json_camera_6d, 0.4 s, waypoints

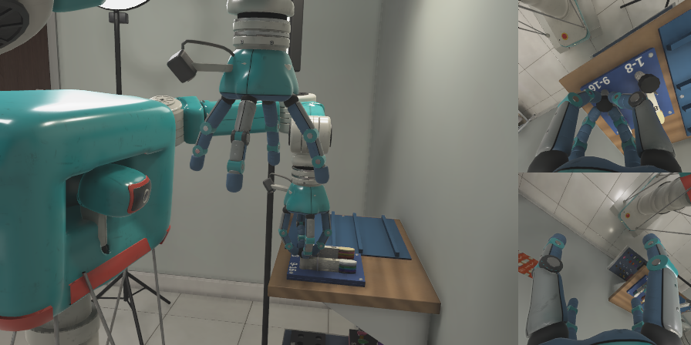R -2 -6 494, -4 98 21, 29 -19 94, 126, tips 0 -73 123, 72 0 123, 0 72 123, -72 0 123. L 84 142 825, -3 98 21, -10 -21 97, 19, tips 0 16 123, 16 0 123, 0 -17 123, -17 0 124. Base. Camera 355, 3 -98 -21
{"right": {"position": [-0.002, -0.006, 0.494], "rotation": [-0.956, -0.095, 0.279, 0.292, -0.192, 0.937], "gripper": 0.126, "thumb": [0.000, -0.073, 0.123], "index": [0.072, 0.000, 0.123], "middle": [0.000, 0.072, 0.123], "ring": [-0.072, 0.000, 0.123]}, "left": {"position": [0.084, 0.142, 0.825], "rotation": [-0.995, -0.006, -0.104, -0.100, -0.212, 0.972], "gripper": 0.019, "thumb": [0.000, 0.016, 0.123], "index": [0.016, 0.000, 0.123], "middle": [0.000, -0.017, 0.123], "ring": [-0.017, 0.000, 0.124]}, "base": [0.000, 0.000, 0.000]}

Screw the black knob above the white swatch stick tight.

{"right": {"position": [-0.003, -0.006, 0.494], "rotation": [-0.956, -0.095, 0.279, 0.292, -0.192, 0.937], "gripper": 0.126, "thumb": [0.000, -0.073, 0.123], "index": [0.072, 0.000, 0.123], "middle": [0.000, 0.072, 0.123], "ring": [-0.072, 0.000, 0.123]}, "left": {"position": [0.084, 0.141, 0.825], "rotation": [-0.984, 0.013, -0.178, -0.177, -0.212, 0.961], "gripper": 0.024, "thumb": [0.000, 0.019, 0.123], "index": [0.019, 0.000, 0.123], "middle": [0.000, -0.020, 0.123], "ring": [-0.020, 0.000, 0.124]}, "base": [0.000, 0.000, 0.000]}
